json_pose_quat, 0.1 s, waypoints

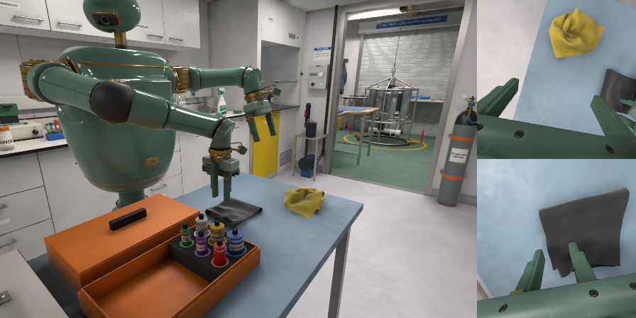R 440 21 47, 0 -1 -100, 100 -7 0, 37. L 468 248 200, 34 0 -94, -1 -100 0, 110. Base. Camera 906 -574 391, -53 79 -29, 83 56 0
{"right": {"position": [0.440, 0.021, 0.047], "rotation": [0.003, 0.730, 0.684, -0.004], "gripper": 0.037}, "left": {"position": [0.468, 0.248, 0.200], "rotation": [0.001, 0.985, -0.005, 0.174], "gripper": 0.110}, "base": [0.000, 0.000, 0.000]}

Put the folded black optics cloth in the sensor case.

{"right": {"position": [0.438, 0.036, 0.041], "rotation": [0.017, 0.759, 0.651, 0.012]}, "left": {"position": [0.469, 0.247, 0.200], "rotation": [-0.001, 0.985, -0.005, 0.173]}, "base": [0.000, 0.000, 0.001]}
